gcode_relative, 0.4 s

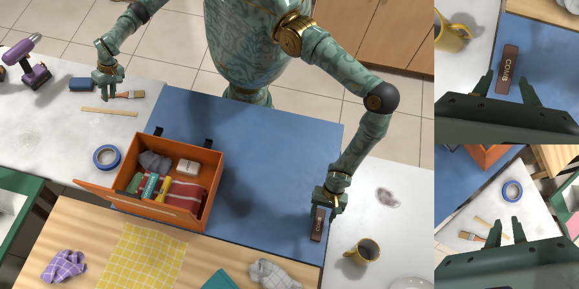R 558 -175 210, 33 11 -94, 93 11 34, 22. L 240 640 51, 32 20 -93, 54 -84 1, 56. Base. Camera 774 737 1368, -29 -37 -88, -76 65 -2

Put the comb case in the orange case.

T2 G91 G1 X9.8 Y6.4 Z-28.2 A0.3 B0.1 C0.0 S50.1
